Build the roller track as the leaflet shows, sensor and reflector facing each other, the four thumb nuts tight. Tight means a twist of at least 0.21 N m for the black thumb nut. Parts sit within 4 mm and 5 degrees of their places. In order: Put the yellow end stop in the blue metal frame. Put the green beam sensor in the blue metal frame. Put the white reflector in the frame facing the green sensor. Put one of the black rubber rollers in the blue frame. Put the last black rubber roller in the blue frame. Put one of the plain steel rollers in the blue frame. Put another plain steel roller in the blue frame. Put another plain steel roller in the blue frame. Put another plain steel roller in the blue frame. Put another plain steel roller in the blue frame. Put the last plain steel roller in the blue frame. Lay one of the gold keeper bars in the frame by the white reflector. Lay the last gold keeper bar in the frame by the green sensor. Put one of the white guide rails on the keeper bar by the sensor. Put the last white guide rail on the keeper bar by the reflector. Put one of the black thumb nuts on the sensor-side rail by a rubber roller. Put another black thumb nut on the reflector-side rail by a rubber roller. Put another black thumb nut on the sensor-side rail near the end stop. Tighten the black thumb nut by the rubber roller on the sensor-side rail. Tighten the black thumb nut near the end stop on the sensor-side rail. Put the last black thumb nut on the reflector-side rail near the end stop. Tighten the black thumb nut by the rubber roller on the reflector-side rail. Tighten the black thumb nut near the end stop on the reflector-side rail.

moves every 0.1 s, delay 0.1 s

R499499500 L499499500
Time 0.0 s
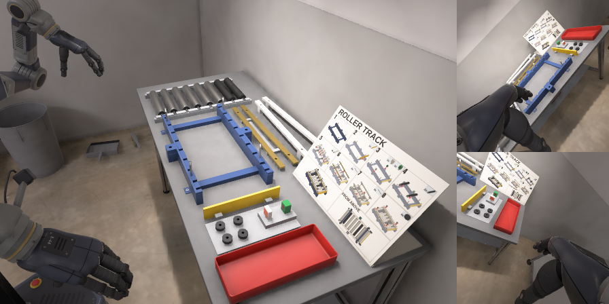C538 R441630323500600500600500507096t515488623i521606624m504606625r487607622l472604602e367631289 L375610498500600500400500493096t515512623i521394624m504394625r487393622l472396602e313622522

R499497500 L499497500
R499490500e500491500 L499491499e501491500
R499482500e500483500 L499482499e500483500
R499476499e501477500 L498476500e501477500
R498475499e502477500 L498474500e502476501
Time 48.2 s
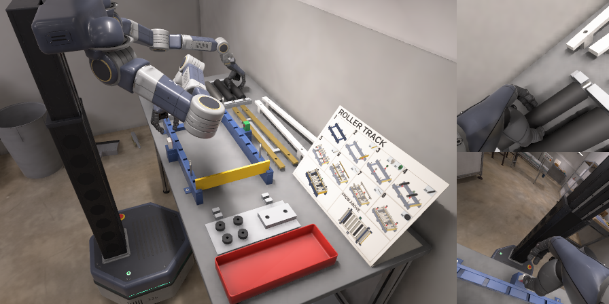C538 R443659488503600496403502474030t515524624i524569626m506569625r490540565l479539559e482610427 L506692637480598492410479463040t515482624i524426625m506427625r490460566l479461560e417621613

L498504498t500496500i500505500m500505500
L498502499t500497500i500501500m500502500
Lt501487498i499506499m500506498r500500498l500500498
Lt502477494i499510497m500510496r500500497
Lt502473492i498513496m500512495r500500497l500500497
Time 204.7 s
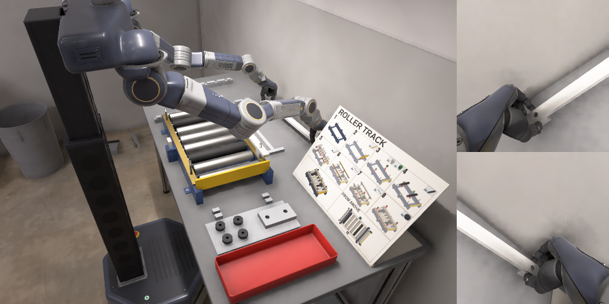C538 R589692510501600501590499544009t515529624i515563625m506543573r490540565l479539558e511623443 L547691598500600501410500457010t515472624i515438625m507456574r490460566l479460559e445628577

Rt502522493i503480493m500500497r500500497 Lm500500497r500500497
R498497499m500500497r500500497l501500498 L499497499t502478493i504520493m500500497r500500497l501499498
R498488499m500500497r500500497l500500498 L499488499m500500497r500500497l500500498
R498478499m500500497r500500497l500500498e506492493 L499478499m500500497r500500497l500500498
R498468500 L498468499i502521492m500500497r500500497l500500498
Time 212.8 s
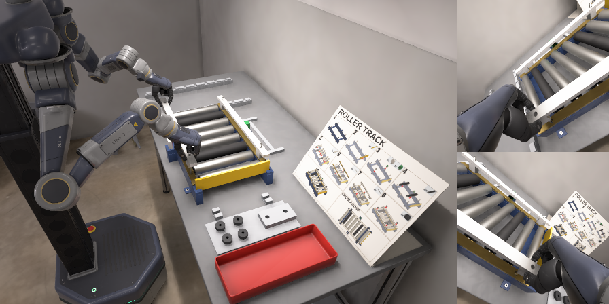C538 R466664453500600500593500537009t516530624i516563625m507545562r490543556l478542551e395638386 L430664544499600501407499464009t516470624i515438625m507455563r490457556l478458551e354645583

R499507501 L499507500
R500499500500500500500 L500500500500500500500
R500497500
hold
hold
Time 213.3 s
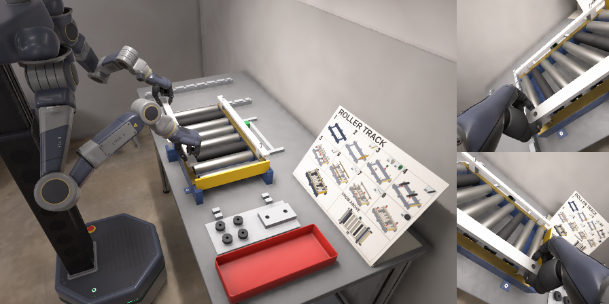C538 R467665453500600500593500537008t516531624i516563625m507545562r490543556l478542551e395638386 L431664544499600501407499464009t516470624i515438625m507455563r490457556l478458551e353645583

hold
hold
R499499501 L499500499500499500500
hold
R499499501
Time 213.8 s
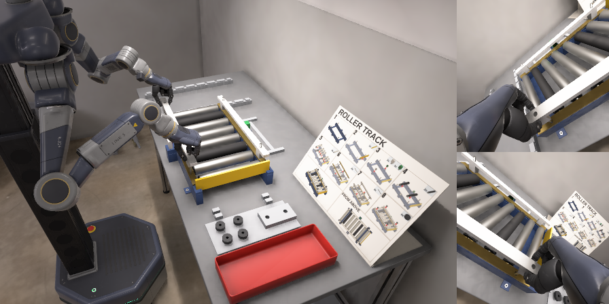C538 R467665453500600500593500537008t516531624i516563625m507545562r490543556l478542551e395638386 L430664544499600501407499463009t515470624i515437625m507455563r490457556l478458551e354645583

R499499501
R499500502 L499500500
hold
R498500502 L498501500
R497499501 L498500500500500500500
L498499499
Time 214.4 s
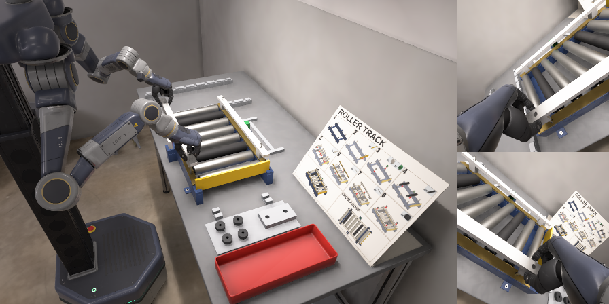C538 R466665454500600500593500537008t516531624i516563625m507545562r490543556l478542551e395639386 L430664544499600501407499463009t515470624i515437625m507455563r490457556l478458551e353645583

R497500500
R498500499 L499500498
hold
hold
R500500500 L500499498
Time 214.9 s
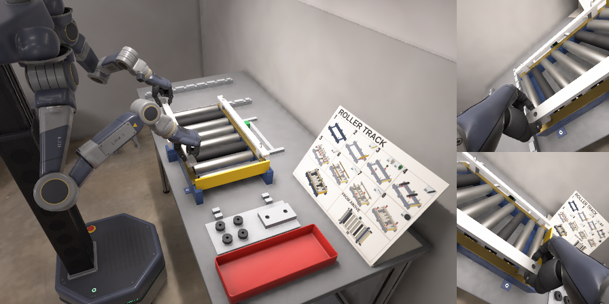C538 R466665453500600500593500537008t516531624i516563625m507545562r490543556l478542551e394639386 L430665544499600501407499463009t515470624i515437625m507455563r490457556l478458551e353645583

L500499499
R499499501 L499500500
hold
hold
hold
R498501501 L499500499
